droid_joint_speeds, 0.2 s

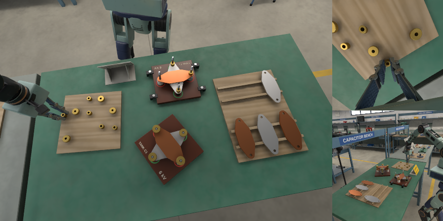R joints 8 53 -9 79 9 49 -109, 606 -139 32, 0 0 -100, 100 -2 0, 16. Torso joints 392. Base. Camera 687 334 602, -31 -10 -94, -22 97 -3

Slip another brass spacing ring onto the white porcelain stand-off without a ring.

[0.00, -0.07, 0.00, 0.01, -0.01, 0.05, 0.01, 1.00, 0.000, 0.000, 0.000, 0.00]
